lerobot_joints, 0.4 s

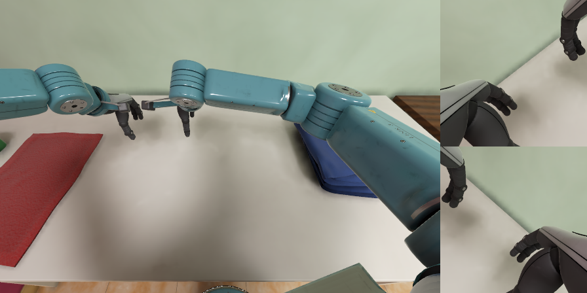R joints 89 18 -78 93 40 -90 84, 602 -42 938, 7 8 -99, 98 -21 5, 69, tips 15 5 125, 21 89 126, 4 89 125. L joints 119 30 -119 91 71 -42 65, 635 115 937, 4 -9 -99, -98 21 -6, 69, tips 15 -5 124, 21 -89 126, 4 -89 125. Torso joints 241. Base. Head -16 48. Camera 172 -22 1293, 64 -18 -74, -28 -96 0
{"right_j1.pos": 89.2, "right_j2.pos": 17.8, "right_j3.pos": -77.8, "right_j4.pos": 93.3, "right_j5.pos": 40.1, "right_j6.pos": -90.1, "right_j7.pos": 83.9, "right_grip.pos": 72, "right_thumb_x.pos": 15.0, "right_thumb_y.pos": 4.9, "right_thumb_z.pos": 124.6, "right_index_x.pos": 21.4, "right_index_y.pos": 88.6, "right_index_z.pos": 125.9, "right_middle_x.pos": 3.6, "right_middle_y.pos": 88.7, "right_middle_z.pos": 125.2, "left_j1.pos": 118.6, "left_j2.pos": 29.8, "left_j3.pos": -119.3, "left_j4.pos": 90.9, "left_j5.pos": 70.7, "left_j6.pos": -41.7, "left_j7.pos": 64.8, "left_grip.pos": 72, "left_thumb_x.pos": 15.0, "left_thumb_y.pos": -4.7, "left_thumb_z.pos": 124.3, "left_index_x.pos": 21.5, "left_index_y.pos": -88.8, "left_index_z.pos": 125.5, "left_middle_x.pos": 3.7, "left_middle_y.pos": -89.1, "left_middle_z.pos": 125.4, "t1.pos": 241.1, "forward.pos": 0.0, "left.pos": 0.0, "turn_left.pos": 0.0, "pan.pos": -16.1, "tilt.pos": 48.1}

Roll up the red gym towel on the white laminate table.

{"right_j1.pos": 89.2, "right_j2.pos": 17.8, "right_j3.pos": -77.8, "right_j4.pos": 93.3, "right_j5.pos": 40.1, "right_j6.pos": -90.1, "right_j7.pos": 83.9, "right_grip.pos": 72, "right_thumb_x.pos": 15.2, "right_thumb_y.pos": 5.1, "right_thumb_z.pos": 124.6, "right_index_x.pos": 21.3, "right_index_y.pos": 88.8, "right_index_z.pos": 125.9, "right_middle_x.pos": 3.7, "right_middle_y.pos": 88.1, "right_middle_z.pos": 125.2, "left_j1.pos": 118.6, "left_j2.pos": 29.8, "left_j3.pos": -119.3, "left_j4.pos": 90.9, "left_j5.pos": 70.7, "left_j6.pos": -41.7, "left_j7.pos": 64.8, "left_grip.pos": 73, "left_thumb_x.pos": 15.0, "left_thumb_y.pos": -5.2, "left_thumb_z.pos": 124.3, "left_index_x.pos": 21.4, "left_index_y.pos": -89.0, "left_index_z.pos": 125.5, "left_middle_x.pos": 3.7, "left_middle_y.pos": -89.4, "left_middle_z.pos": 125.5, "t1.pos": 241.1, "forward.pos": 37.9, "left.pos": 123.6, "turn_left.pos": -1.2, "pan.pos": -16.1, "tilt.pos": 48.1}
